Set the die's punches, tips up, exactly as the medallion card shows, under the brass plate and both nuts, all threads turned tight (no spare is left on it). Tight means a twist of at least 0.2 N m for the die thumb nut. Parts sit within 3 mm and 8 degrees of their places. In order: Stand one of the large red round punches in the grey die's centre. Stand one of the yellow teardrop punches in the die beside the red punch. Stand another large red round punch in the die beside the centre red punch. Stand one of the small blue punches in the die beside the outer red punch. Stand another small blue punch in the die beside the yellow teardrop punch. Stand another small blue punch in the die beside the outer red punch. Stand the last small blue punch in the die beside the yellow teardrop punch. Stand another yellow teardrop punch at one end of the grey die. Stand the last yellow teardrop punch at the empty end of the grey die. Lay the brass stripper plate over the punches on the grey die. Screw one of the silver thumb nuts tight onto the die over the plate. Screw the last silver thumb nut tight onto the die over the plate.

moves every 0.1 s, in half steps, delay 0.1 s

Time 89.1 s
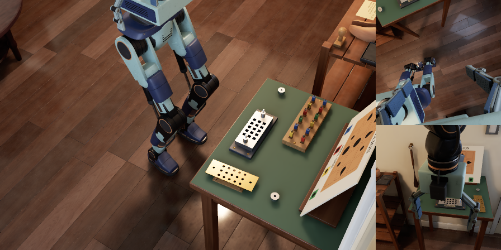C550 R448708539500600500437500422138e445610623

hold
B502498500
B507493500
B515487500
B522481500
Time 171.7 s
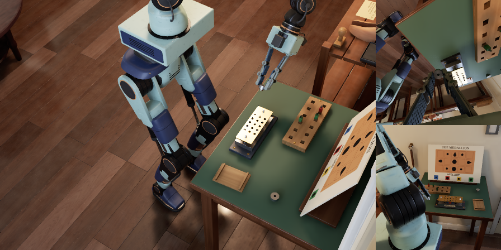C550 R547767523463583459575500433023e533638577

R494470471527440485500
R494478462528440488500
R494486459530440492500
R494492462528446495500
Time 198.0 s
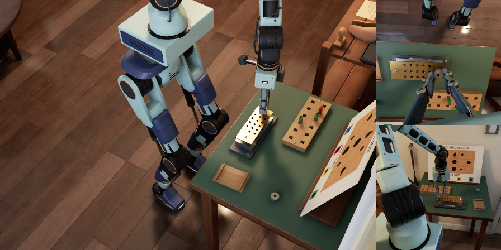C550 R545771498500600499526500597024e540644566

hold
R498500499500494500500
R498500499500454500500
R500500500500410500500
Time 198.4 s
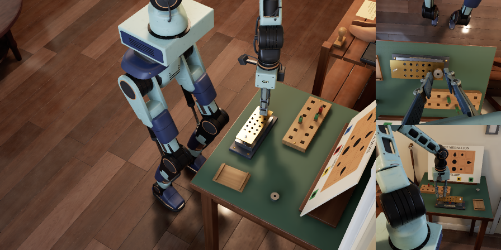C550 R545771498501600499524501597034e539644566

R500500500500386500500e476470470
R500498500498380499500
R500498500498380499500
R498498499498382499500e474476469
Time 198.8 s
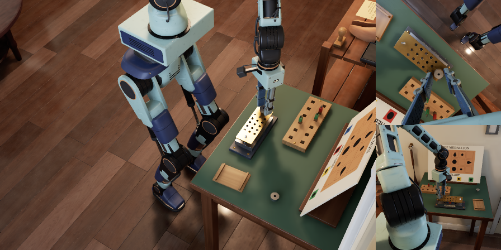C550 R545771498501600499449501586034e534638560

R500500500500382500500
R500500500500380500500
R500500500498380499500
R500500500498380499500
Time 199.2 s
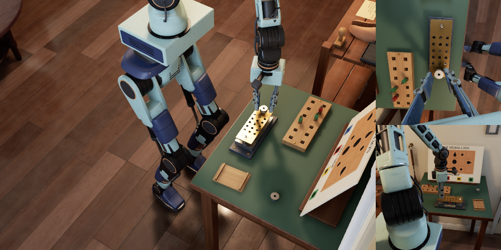C550 R545771498501600500400501504034e526632551

R500500500497380501500
R500500500499382502500
R499500502500382500500
R500500500500382500500e475490472
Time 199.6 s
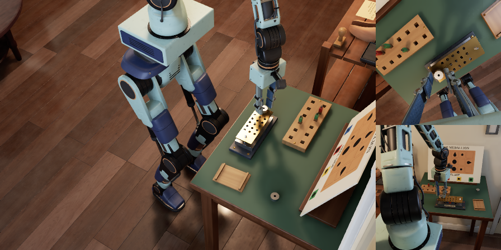C550 R545771498500600499427500432034e522629545

R500500500500380500500
R502500501497382501500
R501500498497382501500
R499500502499380502500
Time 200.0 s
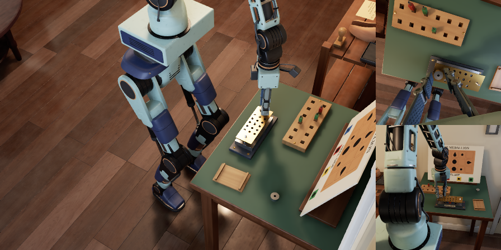C550 R545771499501600499508499400034e516627539

R500500500500382500500
R500500500500382500500e477498473
R500500500499382502500
R500500500499382502500
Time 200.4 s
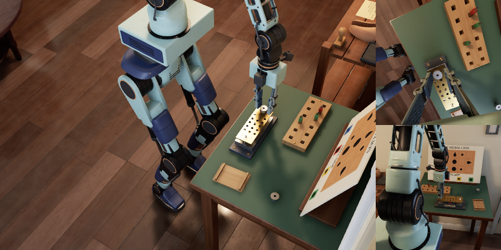C550 R545771499501600499583499444034e511626532

R498500499499382502500
R498500499500388500480
R499502502500426500500
R500502500500472500500
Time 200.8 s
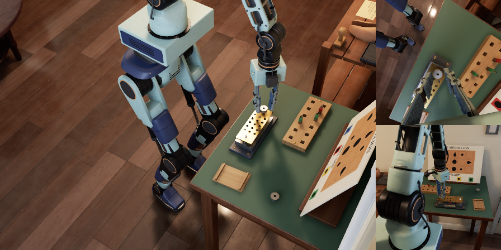C550 R546771499501600499594499535032e505626525

R502500501
hold
hold
R502500501500508500500
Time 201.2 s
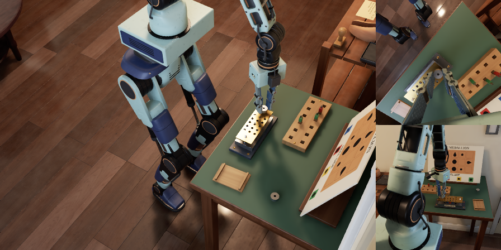C550 R545771499501600499592499540024e504626525

R502500501500546500500
R502500501501592498500e524498526
R502500501501616498500
R503500502501620498500
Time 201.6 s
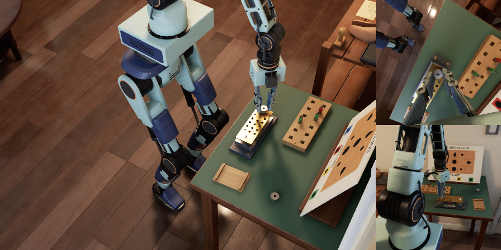C550 R545771499501600500600499507024e507626528

R503498502501620498500
R503498502501622498500
R504498500501622498500e527504534
R504498500501620498500
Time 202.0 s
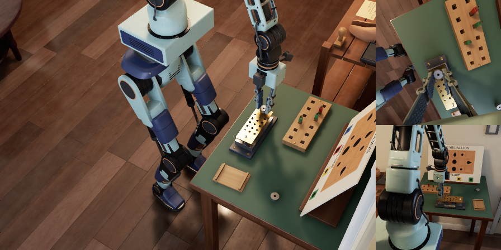C550 R545771499501600500568499427023e512626533

R504498500501622498500
R505498499501622498500
R504498498501622498500
R504498498501620498500e529510533
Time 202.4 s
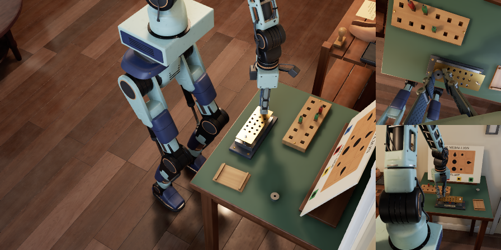C550 R545771499500600499486499401023e517627540

R504498498501602498500
R504498498501580498500
R504498498501570498500
R504498498501566498500
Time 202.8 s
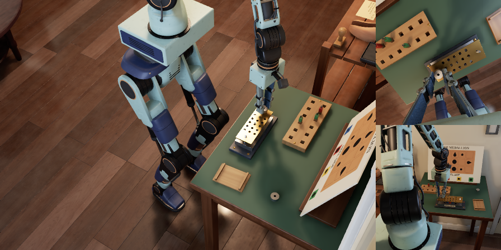C550 R545771499500600500419500442023e523630547

R504498498501566498500
R504498498500568500500e517510523
R504498498500568500500
R504498498500566500500
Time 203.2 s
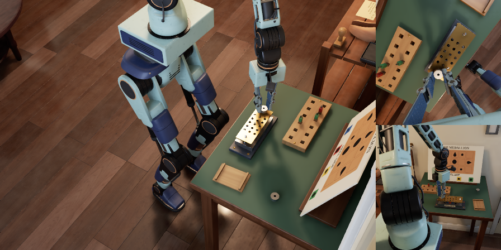C550 R545771499500600500402500480023e526631550

R500500500500498500500
hold
hold
hold
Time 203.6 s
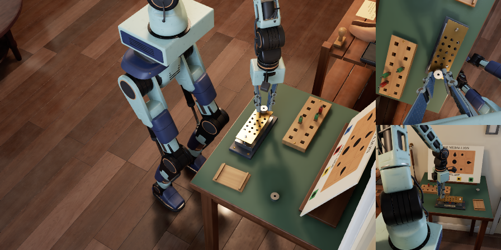C550 R545771499500600500400500492023e526632550

hold
R500500500500498500510
hold
hold
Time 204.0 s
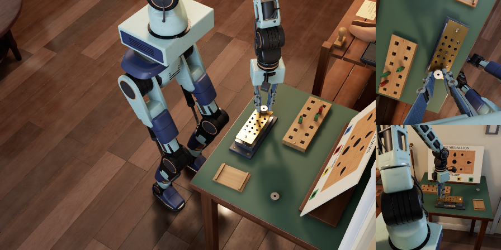C550 R545771499500600500400500492027e526632550

hold
hold
R499488497
R500470493
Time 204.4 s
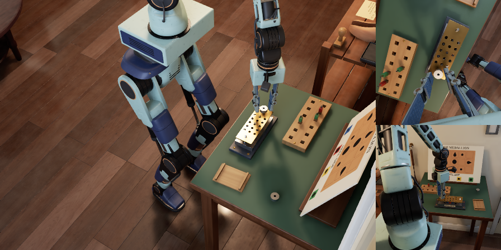C550 R544771499500600500400500491033e526632550

R501462470500494500500
R503466439500488500511
R502478413500472500500
R501490402500454500500
